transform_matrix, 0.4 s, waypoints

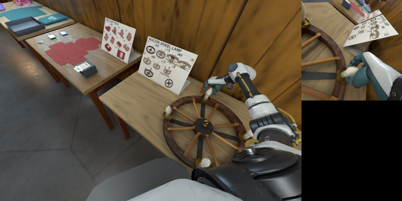R 444 -569 912, -2 1 -100, 89 45 -2, 29, tips 15 24 124, 24 68 126, 6 69 126, -10 40 66, -22 39 60. Base. Camera 67 -32 1503, 58 -21 -78, -34 -94 0
matrix: -0.450 0.893 -0.020 0.444 0.893 0.450 0.007 -0.569 0.015 -0.015 -1.000 0.912; gripper: 0.029; thumb: 0.015 0.024 0.124; index: 0.024 0.068 0.126; middle: 0.006 0.069 0.126; ring: -0.010 0.040 0.066; little: -0.022 0.039 0.060
base: 0.000 0.000 0.000

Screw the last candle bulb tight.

matrix: 0.113 0.994 -0.012 0.445 0.994 -0.113 0.008 -0.570 0.006 -0.012 -1.000 0.912; gripper: 0.012; thumb: 0.016 0.040 0.121; index: 0.023 0.061 0.124; middle: 0.006 0.062 0.123; ring: -0.010 0.040 0.061; little: -0.020 0.039 0.056
